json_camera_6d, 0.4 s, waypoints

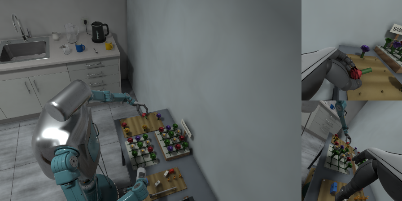R -63 473 1269, -4 51 86, 12 -85 51, 96, tips 15 -12 123, 21 106 124, 4 106 125. L -64 122 1855, 34 93 -9, -88 29 -38, 38, tips 15 -19 124, 21 -73 125, 4 -72 125. Base. Camera 1424, 6 -71 -70
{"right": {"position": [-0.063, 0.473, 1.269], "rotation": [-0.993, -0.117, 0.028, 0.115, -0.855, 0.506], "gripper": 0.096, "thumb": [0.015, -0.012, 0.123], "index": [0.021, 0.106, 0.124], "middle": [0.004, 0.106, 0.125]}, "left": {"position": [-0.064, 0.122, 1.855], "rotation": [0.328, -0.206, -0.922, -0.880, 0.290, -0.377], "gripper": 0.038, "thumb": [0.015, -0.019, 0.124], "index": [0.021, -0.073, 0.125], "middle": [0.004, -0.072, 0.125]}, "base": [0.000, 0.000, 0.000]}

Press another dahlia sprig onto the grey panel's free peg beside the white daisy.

{"right": {"position": [-0.062, 0.473, 1.269], "rotation": [-0.991, -0.132, 0.034, 0.131, -0.855, 0.502], "gripper": 0.096, "thumb": [0.015, -0.012, 0.123], "index": [0.021, 0.106, 0.124], "middle": [0.004, 0.106, 0.125]}, "left": {"position": [-0.064, 0.122, 1.855], "rotation": [0.324, -0.195, -0.926, -0.884, 0.286, -0.369], "gripper": 0.022, "thumb": [0.016, -0.026, 0.123], "index": [0.021, -0.067, 0.124], "middle": [0.004, -0.069, 0.125]}, "base": [0.000, 0.000, 0.000]}
